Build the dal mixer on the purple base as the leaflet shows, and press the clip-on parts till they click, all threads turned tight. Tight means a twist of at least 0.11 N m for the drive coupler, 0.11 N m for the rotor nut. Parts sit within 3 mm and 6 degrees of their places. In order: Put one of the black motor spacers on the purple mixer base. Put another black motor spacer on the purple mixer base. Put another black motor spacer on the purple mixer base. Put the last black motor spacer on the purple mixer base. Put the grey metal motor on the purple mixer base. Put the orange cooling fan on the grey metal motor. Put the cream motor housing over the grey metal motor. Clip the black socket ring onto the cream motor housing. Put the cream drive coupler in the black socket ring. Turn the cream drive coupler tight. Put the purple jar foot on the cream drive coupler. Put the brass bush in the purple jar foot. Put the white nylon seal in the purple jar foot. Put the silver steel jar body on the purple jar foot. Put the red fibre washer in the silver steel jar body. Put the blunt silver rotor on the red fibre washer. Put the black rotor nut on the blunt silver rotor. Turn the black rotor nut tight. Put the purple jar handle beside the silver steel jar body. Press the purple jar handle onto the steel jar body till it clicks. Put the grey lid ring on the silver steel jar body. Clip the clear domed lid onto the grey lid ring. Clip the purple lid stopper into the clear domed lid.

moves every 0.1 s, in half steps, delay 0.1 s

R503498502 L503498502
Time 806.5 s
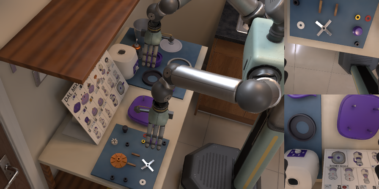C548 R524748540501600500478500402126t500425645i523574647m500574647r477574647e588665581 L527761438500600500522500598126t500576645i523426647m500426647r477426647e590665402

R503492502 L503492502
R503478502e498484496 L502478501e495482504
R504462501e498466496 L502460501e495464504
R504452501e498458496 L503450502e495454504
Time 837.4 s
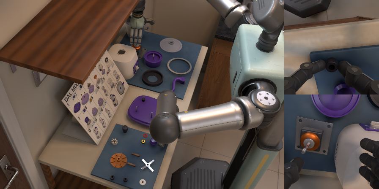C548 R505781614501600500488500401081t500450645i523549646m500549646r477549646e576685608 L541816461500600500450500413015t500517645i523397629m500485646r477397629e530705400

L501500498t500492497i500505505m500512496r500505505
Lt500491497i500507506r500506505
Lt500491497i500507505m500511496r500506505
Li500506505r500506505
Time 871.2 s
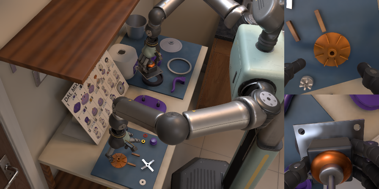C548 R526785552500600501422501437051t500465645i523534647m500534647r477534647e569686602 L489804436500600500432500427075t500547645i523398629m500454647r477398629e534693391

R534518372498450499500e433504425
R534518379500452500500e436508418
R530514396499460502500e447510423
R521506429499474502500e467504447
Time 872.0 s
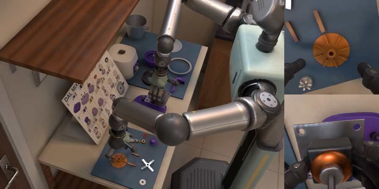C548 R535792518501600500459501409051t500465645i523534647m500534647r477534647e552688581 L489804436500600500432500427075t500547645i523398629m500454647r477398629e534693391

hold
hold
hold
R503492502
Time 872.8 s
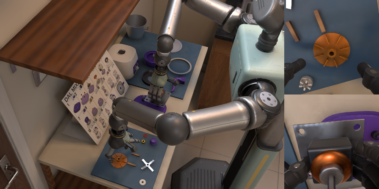C548 R535792518501600500459500409051t500465645i523534647m500534647r477534647e553688582 L489804436500600500432500427075t500547645i523398629m500454647r477398629e534693391

R491492491500500503500
R475494480
R454494465499502502500
R441496456499502502500
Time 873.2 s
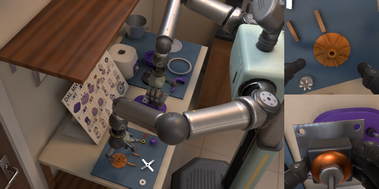C548 R529793514500600500458500409051t500465645i523534647m500534647r477534647e550688577 L489804436500600500432500427075t500547645i523398629m500454647r477398629e534693391

R454498468
R480500486e492500477
R498498499e497500490
Re500498497
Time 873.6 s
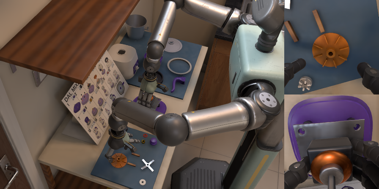C548 R522794510499600500458500409051t500465645i523534647m500534647r477534647e548689572 L489804436500600500432500427075t500547645i523398629m500454647r477398629e534693391

hold
hold
hold
R503496500
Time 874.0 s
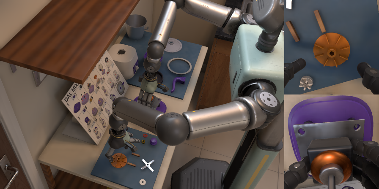C548 R522794510499600500458499409051t500465645i523534647m500534647r477534647e548689572 L489804436500600500432500427075t500547645i523398629m500454647r477398629e534693391

R503500502
R503502502
R504502501
R503504500
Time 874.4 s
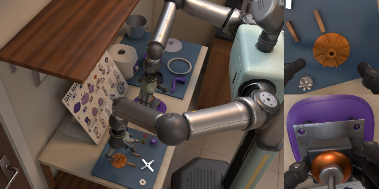C548 R523796510499600500458499409051t500465645i523534647m500534647r477534647e547691571 L489804436500600500432500427075t500547645i523398629m500454647r477398629e534693391

R503504500
R502502501
R503502502
R503502502
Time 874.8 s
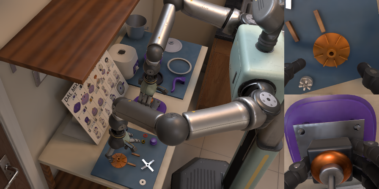C548 R522799510499600500458499409051t500465645i523534647m500534647r477534647e547692571 L489804436500600500432500427075t500547645i523398629m500454647r477398629e534693391

R503502502
R503502500
R503504500
R504504501
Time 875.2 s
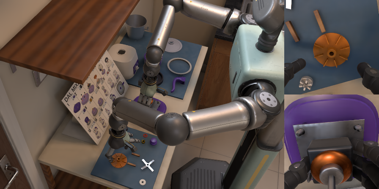C548 R522802510499600500458499409051t500465645i523534647m500534647r477534647e547694571 L489804436500600500432500427075t500547645i523398629m500454647r477398629e534693391

R503502502t500537487i500478495m500478494r500478494
R503492502
hold
hold
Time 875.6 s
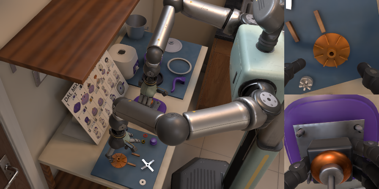C548 R523801510499600499458499409051t500465645i523534647m500534647r477534647e547694571 L489804436500600500432500427075t500547645i523398629m500454647r477398629e534693391

hold
hold
hold
R503492500
R503498500t500521495i500488498m500488498r500487498
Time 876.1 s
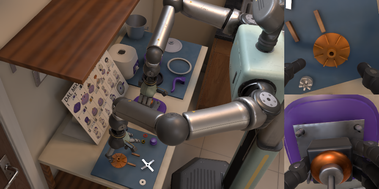C548 R522802510499600499458499409052t500464645i523534647m500534647r477534647e547694571 L489804436500600500432500427075t500547645i523398629m500454647r477398629e534693391

Rt500502500i500499500m500499500r500499500
Rt500499500i500501500m500501500r500501500
hold
Ri500501500m500501500r500501500
Rt500500499i500501500m500501500r500501500
Rt500497500i500505500m500505500r500505500
Rt500492500i500508500m500508500r500508500
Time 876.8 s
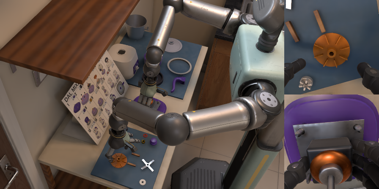C548 R522801510499600500458499409057t500461645i523536647m500536647r477536647e547694571 L489804436500600500432500427075t500547645i523398629m500454647r477398629e534693391

Rt500492500
Rt500495500
hold
hold
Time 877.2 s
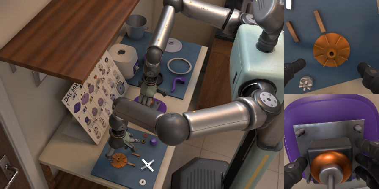C548 R522801510499600500458499409071t500455645i523543647m500543647r477543647e547694571 L489804436500600500432500427075t500547645i523398629m500454647r477398629e534693391

R503492502
R503480502
R502458501
R503430500
R500410507
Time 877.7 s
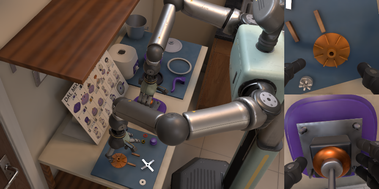C548 R522797510499600500458499409071t500455645i523543647m500543647r477543647e547692572 L489804436500600500432500427075t500547645i523398629m500454647r477398629e534693391

R493400524e525436520
R480408552e536422525
R468438583500496500500e539442538
R456472606e534480549
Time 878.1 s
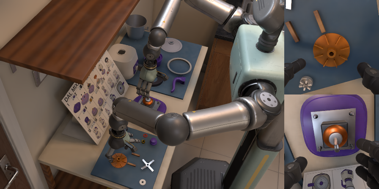C548 R519776517498600500458499409071t500455645i523543647m500543647r477543647e556675579 L489804436500600500432500427075t500547645i523398629m500454647r477398629e534693391

R450500619500496497500e527504549
R448514622501494498500e520516544
R450518619500494500500e514528539
R452518620500496500500e511524530
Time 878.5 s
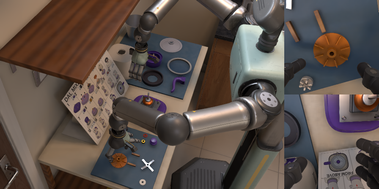C548 R509776539500600499462499408071t500455645i523543647m500543647r477543647e560676587 L489804436500600500432500427075t500547645i523398629m500454647r477398629e534693391

R452518623502496501500
R451512617502494501500
R451506617502494501500
R449498616502494501500
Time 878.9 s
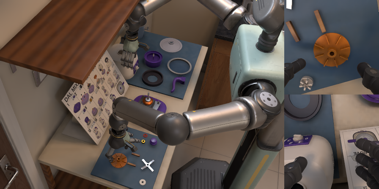C548 R496780569500600499465499406071t500455645i523543647m500543647r477543647e562682594 L489804436500600500432500427075t500547645i523398629m500454647r477398629e534693391

R451490615
R460486594502496501500
R474488565
R486490537502498501500
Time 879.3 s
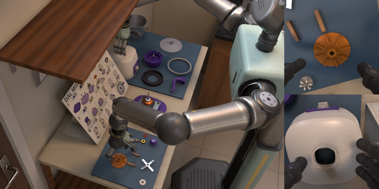C548 R487779590500600499468499405071t500455645i523543647m500543647r477543647e560684591 L489804436500600500432500427075t500547645i523398629m500454647r477398629e534693391

hold
hold
R504498498
hold
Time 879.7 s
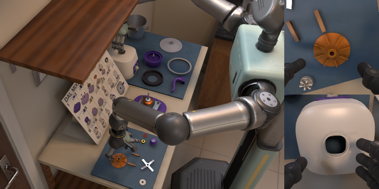C548 R485778595500600500469500405071t500455645i523543647m500543647r477543647e558685589 L489804436500600500432500427075t500547645i523398629m500454647r477398629e534693391

Rt500497500i500503500m500503500r500503500
Rt500483500i500517500m500517500r500517500
Rt500462493i500533495m500533495r500533495
Rt500453485i500548486m500548486r500548486
Rt500459482i500543482m500543482r500543482
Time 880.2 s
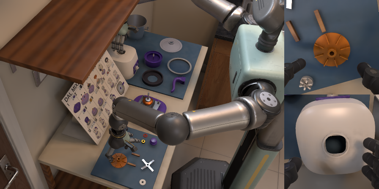C548 R484778595500600500469500405101t500440645i523559647m500559647r477559647e558685589 L489804436500600500432500427075t500547645i523398629m500454647r477398629e534693391

Rt500474484
Rt500485490
Rt500492494
Rt500493494
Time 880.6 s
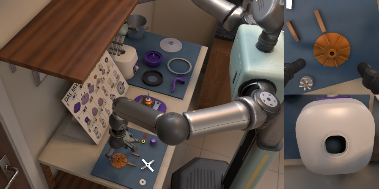C548 R484778595500600500469500405126t500402629i523601629m500602630r477602630e558685589 L489804436500600500432500427075t500547645i523398629m500454647r477398629e534693391

Rt500497496
Rt500499498 L503504500
L503512500
L503528502
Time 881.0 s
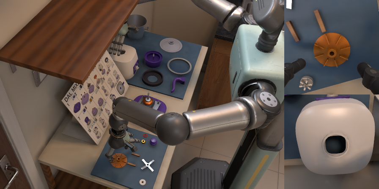C548 R484778595500600500469500405126t500398625i523602629m500602629r477602629e558685589 L489804436500600500432500427075t500547645i523398629m500454647r477398629e534694391

L505544503
L503548502502500501500
L502540501e495542504
L503526500e497534500
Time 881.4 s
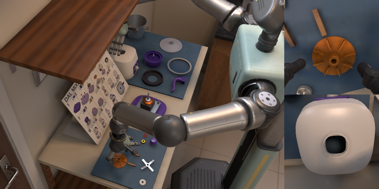C548 R484778595500600500469500405126t500398625i523602629m500602629r477602629e558685589 L489813437500600500432500427075t500547645i523398629m500454647r477398629e533701392

L504514498e498518503
L503504500e497506508
Le497504508
hold
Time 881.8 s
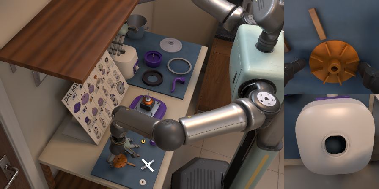C548 R485778595500600500469500405126t500398625i523602629m500602629r477602629e558684589 L489816437500600500432500427075t500547645i523398629m500454647r477398629e533702392

hold
Lt500499500m500501500
Lt500496500m500504500
Lt500492500m500508500
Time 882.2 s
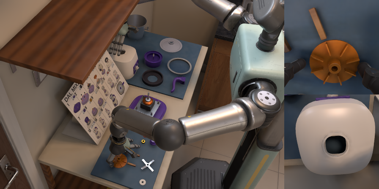C548 R484778595500600500469500405126t500398625i523602629m500602629r477602629e558684589 L489816437500600500432500427075t500547645i523398629m500455646r477398629e533702392

L501498498t500489500m500511500
Lt500488500m500512500
Lt500499500m500501500
Lt500495499i500503502m500508499r500502502
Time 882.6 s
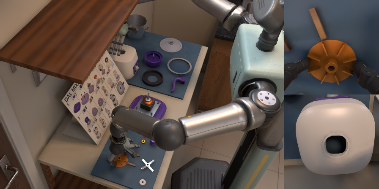C548 R484778595500600500469500405126t500398625i523602629m500602629r477602629e558684589 L489816437500600500432500427060t500539645i523398629m500461647r477398629e533702392

Lt500493499i500506505m500512498r500504504
Lt500491499i500506505m500513498r500506505
Lt500492499i500506505m500512498r500506505
Li500506505r500506505
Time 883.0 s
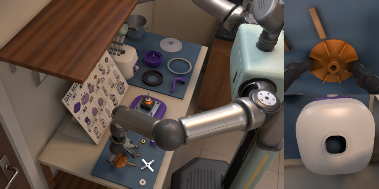C548 R484778595500600500469500405126t500398625i523602629m500602629r477602629e558684589 L489816437500600500432500427053t500536645i523403634m500465646r477402633e533702392

Li500507505r500507505
Li500507504r500507505
Rt500500501m500499500r500499500 Li500507504r500507504
Rt500504504i500495503m500495503r500495503 L503492500i500507504r500507504
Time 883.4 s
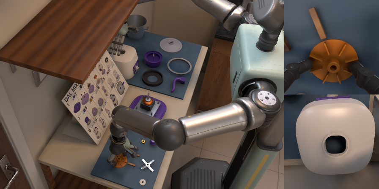C548 R484778595500600500469500405126t500398625i523602629m500602629r477602629e558684589 L489816437500600500432500427053t500536645i523410639m500465646r477409638e533702392

Rt500504503i500498501m500499501r500499501 L503480500i500507504r500506504
Rt500501501i500501499 L503456502i500507504r500506503
Rt500503502i500499500m500497501r500497501 L505432506
Rt500505503i500497502m500498501r500498501 L513422534i500504502r500502501
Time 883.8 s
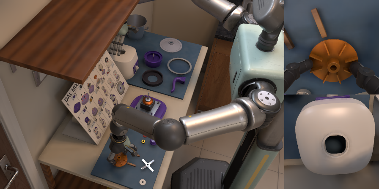C548 R484778595500600500469500405126t500400627i523600630m500600630r477601630e558684589 L489810437500600500432500427053t500536645i523419644m500465646r477418643e534698390

Rt500499500i500499500m500501499r500502498 L523426568r500503501
Rt500500501i500499501m500499500r500499500 L532432594
Rt500503503i500497503m500496503r500496503 L535438603498498499500e483470566
Rt500501501i500499500m500499500r500499500 L535440606e484468574
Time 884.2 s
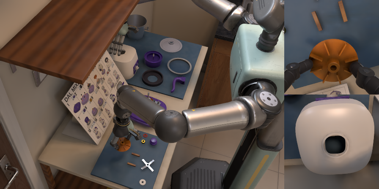C548 R484778595500600500469500405126t500401629i523597632m500597632r477598632e558684589 L494795453499600500432500427053t500536645i523422645m500465646r477421645e532690399

Rm500499500r500499500 L536440604e487470577
Rt500499499m500500499 L537442603501498498500
Rr500501500 L536442604e496462585
Rm500502499 L536450604e502458594
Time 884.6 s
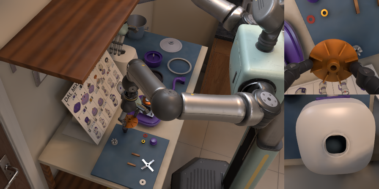C548 R484778595500600500469500405126t500403630i523595633m500594634r477595633e558684589 L501782476500600500433500425053t500536645i523422645m500465646r477422645e530683415

Ri500502499 L537458607e505472597
L536470604500498500500e506488592
L535482596e513484592
L523498561e513486565
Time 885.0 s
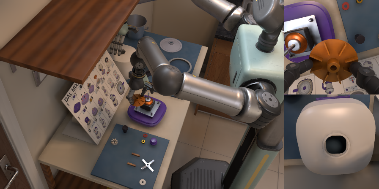C548 R484778595500600500469500405126t500402629i523596632m500596632r477597632e558685589 L509774499500600500434500425053t500536645i523422645m500465646r477422645e532677435

L511512523
L503514500
hold
hold
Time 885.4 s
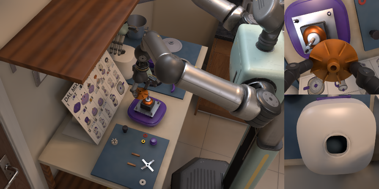C548 R484778595500600500469500405126t500402629i523597632m500596632r477597632e558685589 L511776505500600500434500425053t500536645i523422645m500465646r477422645e532677439

hold
hold
hold
hold
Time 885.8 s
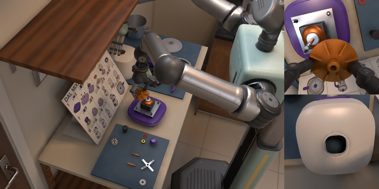C548 R485778595500600500469500405126t500402629i523597632m500596632r477597632e558685589 L510776505500600500434500425053t500536645i523422645m500465646r477422645e532677439

R503498495 L502498494
hold
hold
R504498498 L502498497
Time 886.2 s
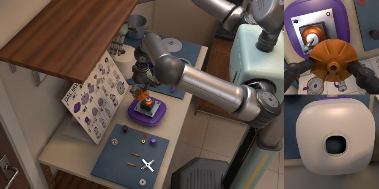C548 R485778595500600500469500405126t500402629i523597632m500596632r477597632e558685589 L510776505500600500434500425053t500536645i523422645m500465646r477422645e532677438

hold
L504498498
L510498503
L521498508
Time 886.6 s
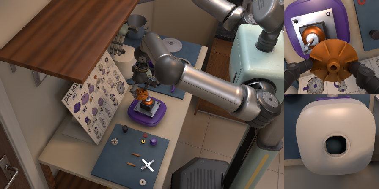C548 R485778595500600500469500405126t500402629i523597632m500596632r477597632e558685589 L511776505500600500434500425053t500536645i523422645m500465646r477422645e532677438

L537500517
L545502522
L542504520
L532506513
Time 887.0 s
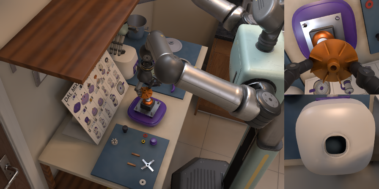C548 R485778595500600500469500405126t500402629i523597632m500596632r477597632e558685589 L517776508500600500434500425053t500536645i523422645m500465646r477422645e532678441

L515510503
L506514499501500498500
L502512497
L501506498
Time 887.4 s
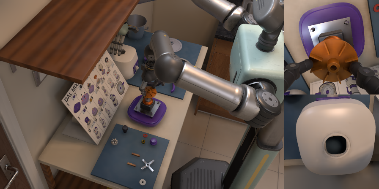C548 R485778595500600500469500405126t500402629i523597632m500596632r477597632e558685589 L521779511500600500434500425053t500536645i523422645m500465646r477422645e532679442

hold
hold
hold
L502504497
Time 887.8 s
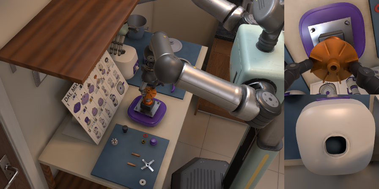C548 R485778595500600500469500405126t500402629i523597632m500596632r477597632e558685589 L521779511500600500434500425053t500536645i523422645m500465646r477422645e532680442

L502508497
L502512497
L502516497
L502520497
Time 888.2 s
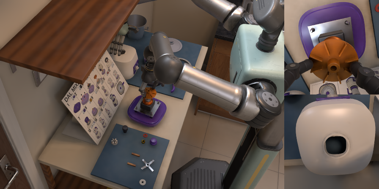C548 R485778595500600500469500405126t500402629i523597632m500596632r477597632e558685589 L521780511500600500434500425053t500536645i523422645m500465646r477422645e532680442

L502522497
L502524497
L502524497
L502524497
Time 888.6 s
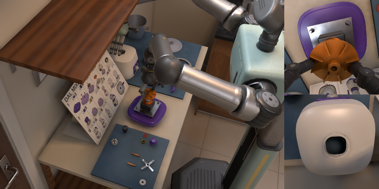C548 R485778595500600500469500405126t500402629i523597632m500596632r477597632e558685589 L521782511500600500434500425053t500537645i523422645m500466646r477422645e532682443

L502524497
L502524497
L502524497
L501524496
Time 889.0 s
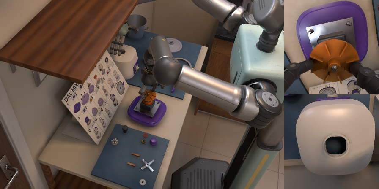C548 R485778595500600500469500405126t500402629i523597632m500596632r477597632e558685589 L521784511500600500434500425053t500537645i523422645m500466645r477422645e531683443

L501524496
L502526497
L502526497
L503524495
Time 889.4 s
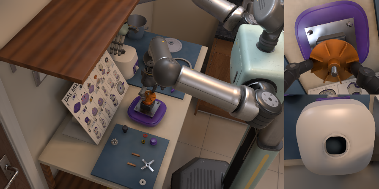C548 R485778595500600500469500405126t500402629i523597632m500596632r477597632e558685589 L521787511500600500434500425053t500537645i523422645m500466645r477422645e531685444

L503524495e498512506
L503524495e498512506
L505524493e498512506
L505524493e498516503
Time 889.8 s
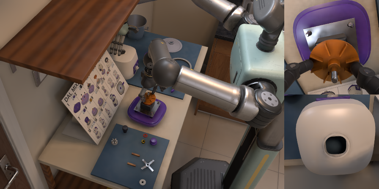C548 R485778595500600500469500405126t500402629i523597632m500596632r477597632e558685589 L521790511500600500434500425053t500537645i523422645m500466645r477422645e531686444

L506524495
L507524493
L507526493
L507530493
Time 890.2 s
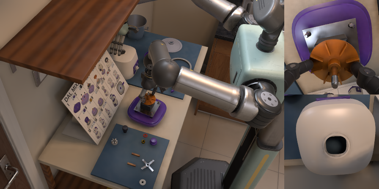C548 R485778595500600500469500405126t500402629i523597632m500596632r477597632e558685589 L521791511499600501434500425053t500537644i523422645m500466645r477422645e531687444

L509534491
L507538490
L500500497500500497500
L501498496
